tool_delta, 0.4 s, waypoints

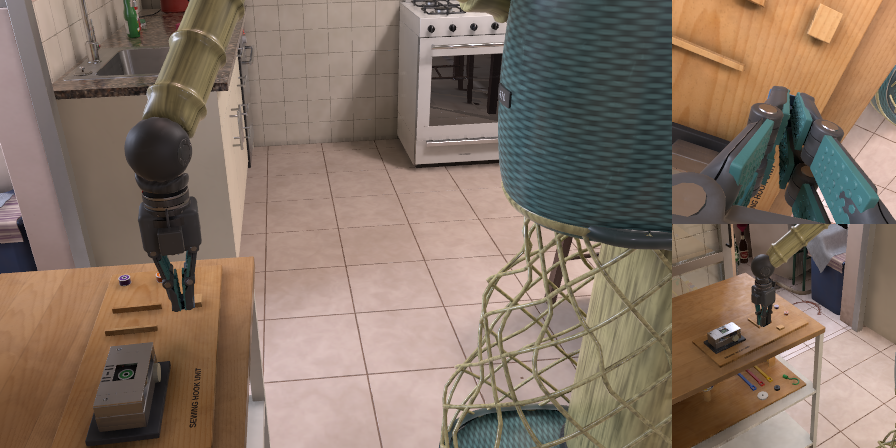R -248 522 780, -1 100 0, 97 1 23, 5. Camera 1459, -1 47 88, 100 3 0

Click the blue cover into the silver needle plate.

R437466481499500499495
